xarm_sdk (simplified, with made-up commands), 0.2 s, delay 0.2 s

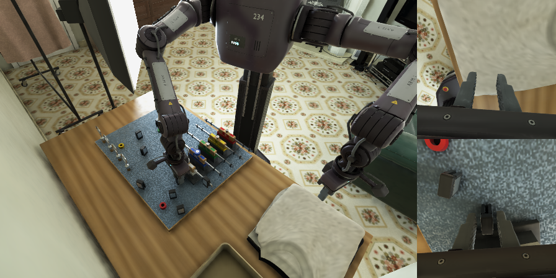R 543 -62 801, 0 0 -100, -40 -92 0, 28. L 427 431 926, 0 0 -100, 85 -53 0, 28. Base. Camera 913 281 1542, -60 -34 -73, -49 87 0
right.set_servo_cartesian([543.1, -62.0, 801.4, 179.8, 0.0, -23.7])
right.set_gripper_position(218)
left.set_servo_cartesian([427.1, 431.5, 926.1, 180.0, 0.2, 58.0])
left.set_gripper_position(218)
base.move(0.0, 0.0, 0.0)

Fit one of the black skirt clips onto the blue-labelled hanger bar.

right.set_servo_cartesian([542.9, -62.1, 801.4, 179.9, -0.1, -23.8])
right.set_gripper_position(2)
left.set_servo_cartesian([427.1, 431.4, 926.2, 180.0, 0.2, 58.0])
